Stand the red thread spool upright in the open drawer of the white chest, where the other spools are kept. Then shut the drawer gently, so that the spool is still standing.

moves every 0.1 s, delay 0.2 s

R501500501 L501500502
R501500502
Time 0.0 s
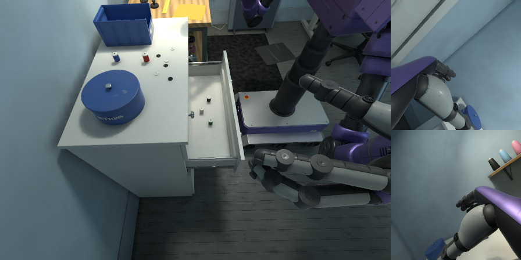C560 R506571488462512408413463531168t526482716i537682718m507683719r478684713l451681680e600680600 L539568292419507558558498581168t526518716i537318718m507317719r478316713l451319680e642673323

Li501500500m501500500r500518502l500504502
Li503500500m502500500r501572489l503539511
Li504500500m503500500r503602448l510593492
Lm503500500r504585407l513604443
Lr503537421l509564421
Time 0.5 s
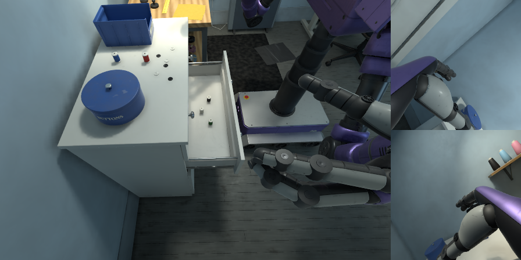C560 R506571488462512408413463531168t526482716i537682718m507683719r478684713l451681680e600680600 L539568292419508558558498581168t526518716i539318718m508317719r478370709l453347690e642673324

Lr501506460l502516440
Ll500499478
Lt500499500i501502501m500501500r501500497l501498490
L499500504498501501500t500491502i501512501m500509500l501499495
L494502510494503501500t500486502i500514501m500512500
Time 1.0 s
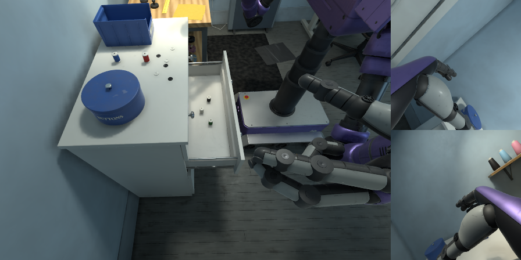C560 R506571488462512408413463531168t526482716i537682718m507683719r478684713l451681680e600680600 L539568292419508558558498581168t526519716i541318718m511317719r482430618l462433609e642673323

L489504516492505502500t500486501i500511500m500512500
L487504520491506502500t500492500i500510499m500512500
L484505523489507503500i500511500m500512500
L481506527487508503500i500511500m500512500
L479507529486508503500t500497498i500513500m500512500
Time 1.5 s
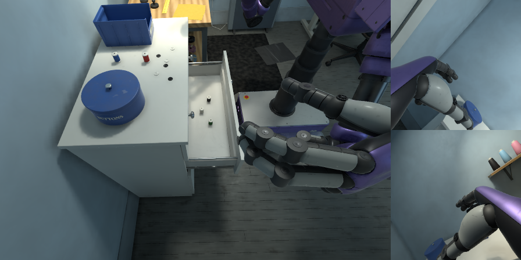C560 R506571488462512408413463531168t526482716i537682718m507683719r478684713l451681680e600680600 L533570300424514564565511575139t526501721i541338719m511335719r483430616l463432605e641673324

L479508530486508503500t500490500i500511500m500512500
L479507531486508504500t500488500i500512500m500512500e487500505
L479507531486508504500t500489500i500512500m500512500
L478507531487508503500t500490500i500512500m500512500
L479507531487508503500t500489500i500512500m500512500
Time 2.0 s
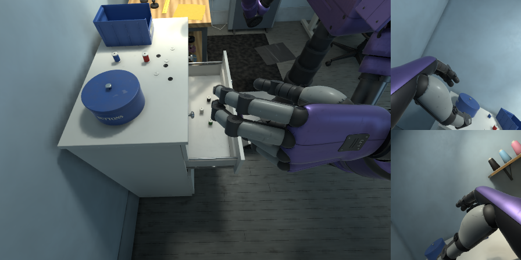C560 R506571488462512408413463531168t526482716i537682718m507683719r478684713l451681680e600680600 L521576316435530570576533556110t526492718i541357720m511354719r483430616l463432605e638673324

L479506531486508504500t500489500i500512500m500512500
L479506531486508504500t500489500i500510500m500512500
L479506531486507504500t500489500m500505500e482493498
L479506531486507504500t500489500m500505500e481493499
L479506532486508504500t500489500i500501500
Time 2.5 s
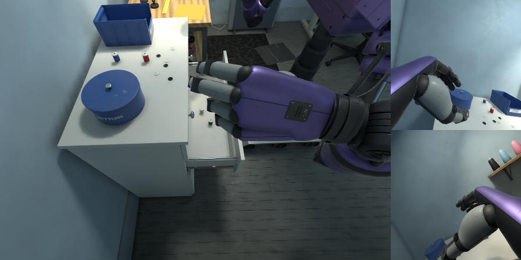C560 R506571488462512408413463531168t526482716i537682718m507683719r478684713l451681680e600680600 L509581333447547571582549529074t526475718i541375720m511374719r483430616l463432605e632668320

L479506532486508504500t500500499m500501500
L479506532487507504500t500492499i500505499m500505499r500499497l501499498
L479506533487507504500t500496500i500501500m501500500r500499500l500500499
L479506533486508505500i500499500e476489501
L479506533486508505500t500498500i500499500m500499500e474489503
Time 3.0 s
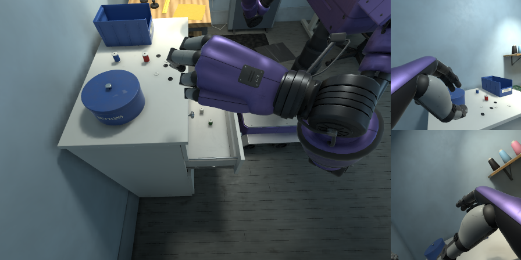C560 R506571488462512408413463531168t526482716i537682718m507683719r478684713l451681680e600680600 L496587350457564563582557499058t526463717i541379719m511379719r483430614l463431604e622660315

L479506533487507505500i500499500m500499500
L479506533487507505500i500499500
L480506533487508505500
L480506534487508505500
L479506534487508505500
